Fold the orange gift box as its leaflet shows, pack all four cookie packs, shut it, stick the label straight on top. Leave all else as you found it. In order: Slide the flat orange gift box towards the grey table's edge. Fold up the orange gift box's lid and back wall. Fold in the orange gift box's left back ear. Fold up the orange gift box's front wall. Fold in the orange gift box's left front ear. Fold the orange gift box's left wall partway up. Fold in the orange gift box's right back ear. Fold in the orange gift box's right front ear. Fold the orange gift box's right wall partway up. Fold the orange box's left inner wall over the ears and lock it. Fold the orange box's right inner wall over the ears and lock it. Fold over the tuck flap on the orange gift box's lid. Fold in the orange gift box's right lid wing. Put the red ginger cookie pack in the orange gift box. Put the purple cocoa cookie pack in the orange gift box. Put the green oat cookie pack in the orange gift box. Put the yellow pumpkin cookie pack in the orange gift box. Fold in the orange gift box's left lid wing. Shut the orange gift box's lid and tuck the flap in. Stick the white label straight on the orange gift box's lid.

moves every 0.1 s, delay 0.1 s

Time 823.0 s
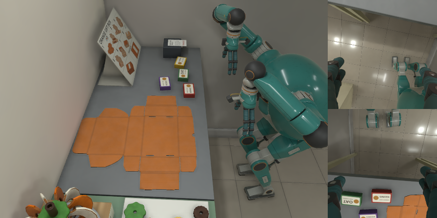C543 R578684535500600500508500400126t500425646i512574647m488574647e578652604 L579694446500600500491500600126t500575645i512426647m488426647e629671405

hold
R500498500 L500498500
R501494500e494503496 L500494500e502494500
R501489500e491502494 L501489500e503487501
R500484500e493496494 L501484500e504481501
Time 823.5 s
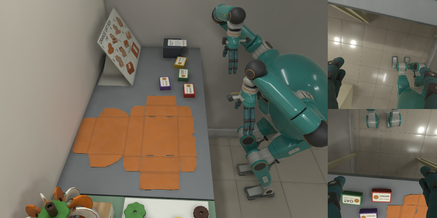C543 R579682535500600500508500400126t500425646i512574647m488574647e577653604 L579692446500600500491500600126t500575645i512426647m488426647e629670405

R501479500e496491494 L501479500e503478502
R501475500500500501500e497489493 L500475500500500501500e501478502
R500475500e498487494 L500474500e500478502
R500476500e500484496 L500476500e500478502
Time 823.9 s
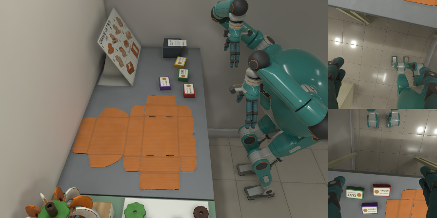C543 R579673535499600500508500400126t500425646i512574647m488574647e575650601 L579682446499600500491500600126t500575645i512426647m488426647e630661406

R500478500e502481498 L500478500e501478502
R500479500e504479500 L500479500e501479502
R500481500e504480500 L500480500e501480501
R500480500e504480500 L500480500e501480501
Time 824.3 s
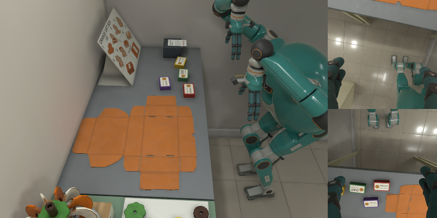C543 R579663535499600500508500400126t500425646i512574647m488574647e575641600 L579672446500600500491500600126t500575645i512426647m488426647e631651406

R500479500e504479500 L500479500e501479501
R501479500e504479500 L501479500e501479501
R501478500e505478500 L501478501e501479501
R501479500500500501500e505478501 L500479501500500501500e502479501
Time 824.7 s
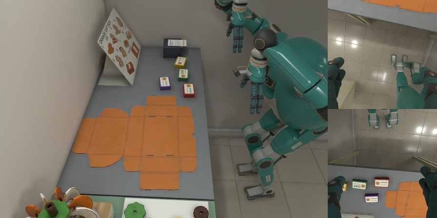C543 R579654535499600500508500400126t500425646i512574647m488574647e577633600 L580663446499600500491500600126t500575645i512426647m488426647e631643407

R500479500e505479501 L500479500e502479501
R500478500e505479500 L500479500e502479501
R500478500e505479500 L501478500e502478502
R501479500e506479500 L501478500e503478502
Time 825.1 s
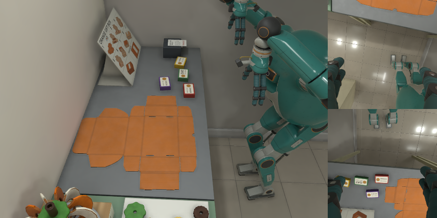C543 R579644535498600500508500400126t500425646i512574647m488574647e579623600 L580653446499600500491500600126t500575645i512426647m488426647e632633407

R501481500e506480501 L500481500e503479502
R500481500e507480501 L500481500e503479502
R499481500e508480501 L499481500e503479502
R499484500e510480502 L499484500e504479503
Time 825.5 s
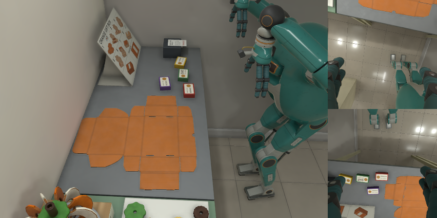C543 R580635535498600500508500400126t500425646i512574647m488574647e582614600 L580644446499600500491500600126t500575645i512426647m488426647e633624408

R498490500500500499500e509485502 L498491500500500499500e503484502
R497497499e505493501 L498498500e499492502
R497500499500500499500 L497501500500500499500
R497504500
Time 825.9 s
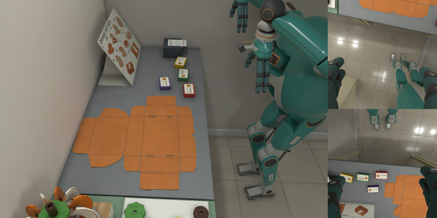C543 R579632535499600500508500400126t500425646i512574647m488574647e586607600 L579641446500600500491500600126t500575645i512426647m488426647e634617409

hold
hold
hold
hold
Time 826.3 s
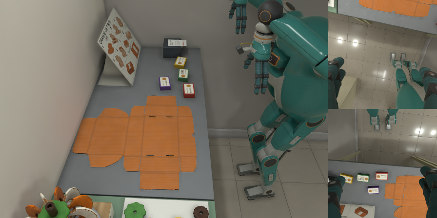C543 R578632535500600501508501400126t500425646i512574647m488574647e585608600 L579642446501600500491500600126t500575645i512426647m488426647e633617409

hold
hold
R500499500
hold
hold
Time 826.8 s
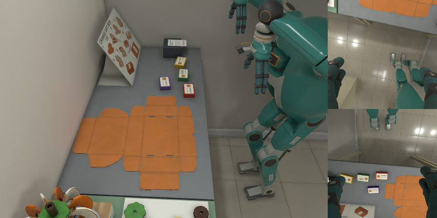C543 R578632535500600500508500400126t500425646i512574647m488574647e585608600 L579642446501600500491500600126t500575645i512426647m488426647e633617409

hold
B500502500
B501506499
B502509498
B502513497
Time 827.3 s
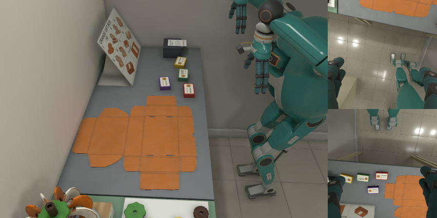C543 R578632535500600500508500400126t500425646i512574647m488574647e585608599 L579641446500600500491500600126t500575645i512426647m488426647e633617408

B503516496
B503519496
B504522496
B504525495
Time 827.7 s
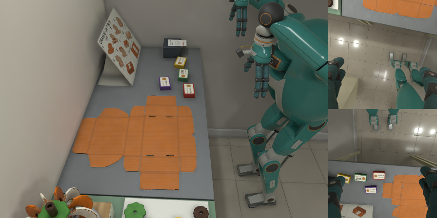C543 R578632529500600500507500400126t500425646i512574647m488574647e586608593 L577641440500600500492500600126t500575645i512426647m488426647e631617402

B505528494
B505530493
B506532493
B506534493
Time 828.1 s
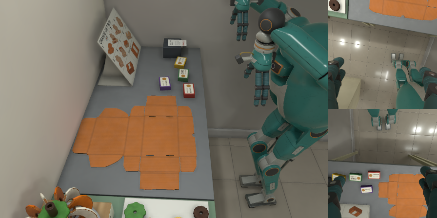C543 R576632518500600500505500400126t500425646i512574647m488574647e585608583 L575641429500600500494500600126t500575645i512426647m488426647e628617391

B506535493
B507537492
L500500499 B507538492
B507539492
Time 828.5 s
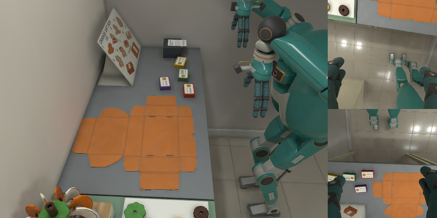C543 R575632505500600500503500400126t500425646i512574647m488574647e585608569 L571641416500600500496500600126t500575645i512426647m488426647e623617377

B507539491
B507539491
B507539492
B507538492
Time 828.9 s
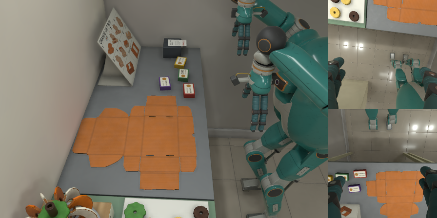C543 R572632490500600500500500400126t500425646i512574647m488574647e584608554 L566641401500600500499500600126t500575645i512426647m488426647e617617361

B506537492
B506536492
B506534493
B506533493
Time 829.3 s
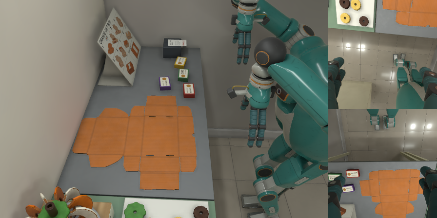C543 R569632476500600501498501400126t500425646i512574647m488574647e583608540 L561642387500600500501500600126t500575645i512426647m488426647e612617345

B505531494
B505529494
B505526494
B504523495
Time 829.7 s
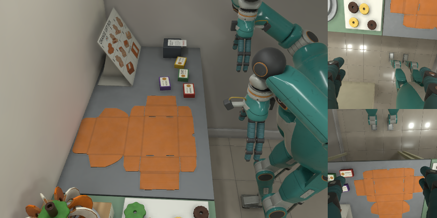C543 R567632464500600501496501400126t500425646i512574647m488574647e582608528 L557642376500600500503500600126t500575645i512426647m488426647e607617333

B503520496
B503517496
B503514497
B502511498
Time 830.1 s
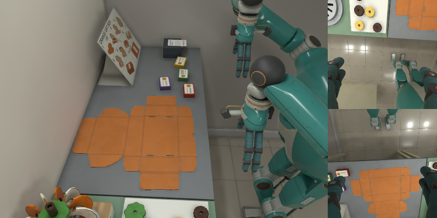C543 R565632457500600501494501400126t500425646i512574647m488574647e581608520 L554641368500600500504500600126t500575645i512426647m488426647e603617325

B501507499
hold
hold
hold
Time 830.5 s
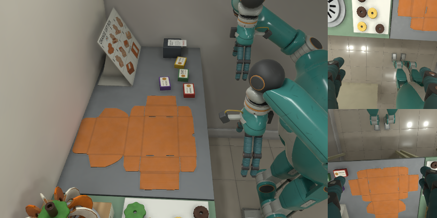C543 R564632453500600501494501400126t500425646i512574647m488574647e581608517 L553642365500600500505500600126t500575645i512426647m488426647e602617322

hold
hold
hold
hold
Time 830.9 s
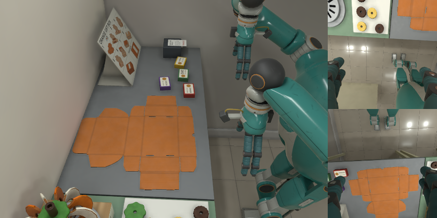C543 R564632454500600501494501400126t500425646i512574647m488574647e581608517 L553641366500600500505500600126t500575645i512426647m488426647e602617322

R497502503 L497502502500499501500t500499500i500501500m500501500
R484512513502500503500e507494513 L483511507499492503500t500491500i500509500m500509500
R469522525504501506500e514488523 L467521514498484505500t500488500i500512500m500512500
R462526532504501507500e515489525 L459526518498480507500t500489500i500511500m500511500
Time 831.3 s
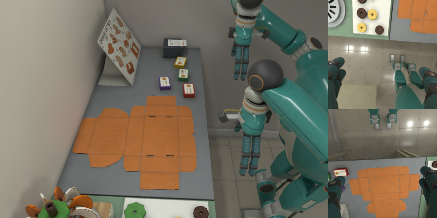C543 R562634456498600502494502400126t500425646i512574647m488574647e582607520 L550643367498600499500501600126t500573646i512428647m488428647e600618323

R461527533503500506500e509498521 L458527518498480507500t500491500i500511500m500511500
R462527532504500507500e502508518 L459526517498480508500t500493500i500511500m500511500
R462527531504501507500e500512517 L459526518498480508500t500494500i500511500m500511500
R462529531504501507500 L459528518499480507500t500494500i500511500m500511500
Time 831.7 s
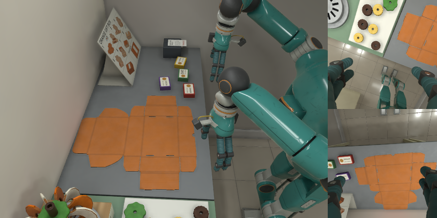C543 R545646470489599508493507401126t500425646i512574647m488574647e586606529 L532654374489599494470503595100t500560646i512443647m488443647e590620330

R461526532504501507500 L458526520500480508500t500494500i500504500m500504500
R462529532505501507500 L458529520502480508500t500493500i500504500m500504500
R462528531505501507500 L458529520504481508500t500492500i500503500m500503500
R462527531504500507500 L458528520506481509500t500496500i500507500m500507500
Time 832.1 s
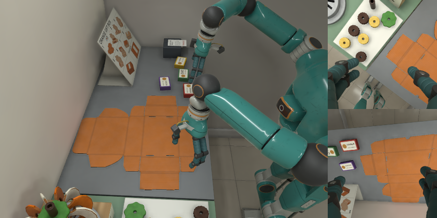C543 R529658485480597515490513401126t500425646i512574647m488574647e584613535 L513667382482598489443498582084t500553646i512451647m488451647e579624341

R463528532504500507500 L458527521507481509500t500501500i500502500m500502500
R463528532504501507500 L458527520509482509500t500498500
R462528531504501507500 L458527519510482509500t500490499i500507499m500507499
R462528530504501507500 L458527517512483510500t500497500i500499500m500499500
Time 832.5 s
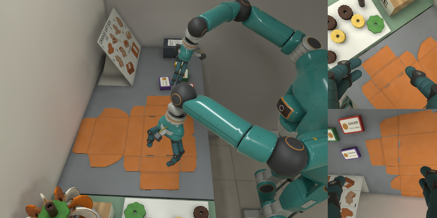C543 R512670499471593521488518402126t500425646i512574647m488574647e582621538 L495679391472596492423483562077t500550646i512455647m488455647e570631352

R463528531505501508500 L457526517513483510500t500494500i500504500m500504500
R463528531504500508500 L458524514513483510500t500503500i500496500m500496500
R462528531504500507500 L459524513514483511500
R463529530504501507500 L461524511514483511500
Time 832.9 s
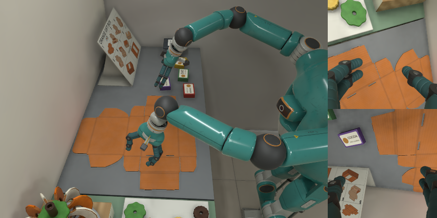C543 R496682513462588527485523404126t500425646i512574647m488574647e580629539 L476690398460592500414463535068t500543646i512458647m488458647e565641363

R463529530504501507500 L464523509513484510500
R463529531504500507500e490521488 L477514505508490507500t500501500
R465526529504500507500
R479515517503500505500
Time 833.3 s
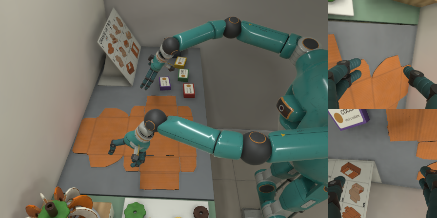C543 R479695527454583533482527405126t500425646i512574647m488574647e575639534 L462699402448585505415448509074t500546646i512455646m488455646e562649372

R493505505
hold
hold
R502520498 L501520498
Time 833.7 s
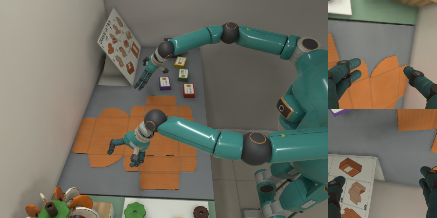C543 R474699531451580535481529406126t500425646i512574647m488574647e574643532 L462698402447585505416447509074t500546646i512455646m488455646e562649372

R503538497 L503537495
R503543496 L503542495
R503533497 L502532496
R503525498 L502524498
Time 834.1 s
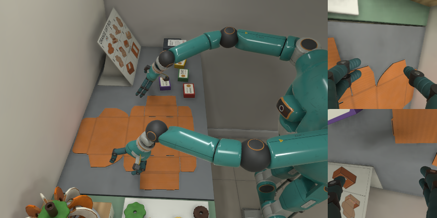C543 R475711530451580535481529406126t500425646i512574647m488574647e573649532 L463711400447585505416447509074t500546646i512455646m488455646e562655370

R502517499 L502517500
R500507499
L500502500
L500500500
